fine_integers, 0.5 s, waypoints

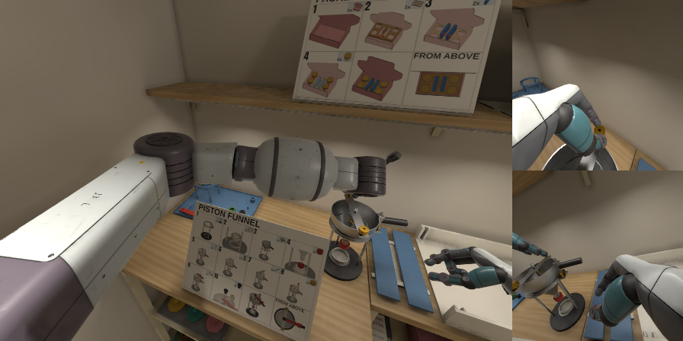R 518 -446 175, 27 71 -65, 93 -36 0, 10, tips 21 37 153, 23 80 154, 8 54 93. L 726 -252 272, 33 -48 -81, -81 -59 1, 9, tips 23 -36 153, 24 -77 156, 9 -55 85. Base. Camera 139 9 695, 85 9 -52, 10 -99 0
51759,-44580,17481,-20512,-14028,-9457,995,2097,3667,15321,2320,7965,15447,812,5439,9278,72576,-25161,27159,24487,-12422,7729,943,2257,-3599,15347,2363,-7681,15558,902,-5485,8506,0,0,0

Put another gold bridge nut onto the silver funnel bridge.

51736,-44582,17470,-20512,-14029,-9457,1007,2102,3645,15325,2296,7951,15440,803,5448,9297,72498,-25173,26906,24486,-12419,7732,0,2280,-4131,15234,2462,-7114,15364,901,-5487,8522,4,-5,-1
